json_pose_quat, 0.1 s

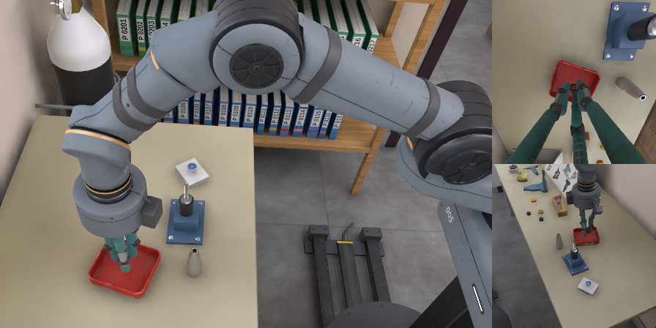R 649 -36 46, 0 0 -100, -72 -70 0, 17. Camera 511 371 781, -7 -65 -76, -100 0 10
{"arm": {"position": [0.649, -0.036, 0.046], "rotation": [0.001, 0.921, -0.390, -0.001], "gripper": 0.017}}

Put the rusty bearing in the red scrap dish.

{"arm": {"position": [0.650, -0.036, 0.042], "gripper": 0.000}}
